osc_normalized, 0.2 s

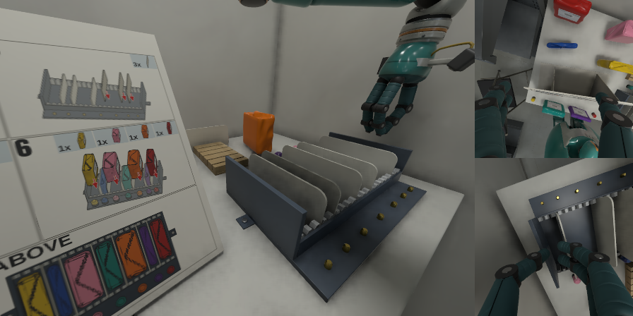R 193 -526 124, 4 3 -100, 47 88 5, 11, tips 0 -15 146, 12 14 147, -12 13 146. L 508 169 357, 0 0 -100, 0 -100 0, 126, tips 0 75 145, 12 -74 147, -12 -74 147. Base. Head -45 24. Camera 171 -65 202, 65 -64 -41, -71 -71 0

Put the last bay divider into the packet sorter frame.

[0.000, 0.000, 0.000, 0.000, 0.000, 0.000, 0.82, 0.000, 0.000, 0.000, 0.000, 0.000, 0.000, 0.000, 0.000, 0.000, 0.000, 0.000, 0.000, 0.000, 0.000, 0.000, -1.00, 0.000, 0.000, 0.000, 0.000, 0.000, 0.000, 0.000, 0.000, 0.000, 0.000, 0.000, 0.000, 0.000, 0.000]
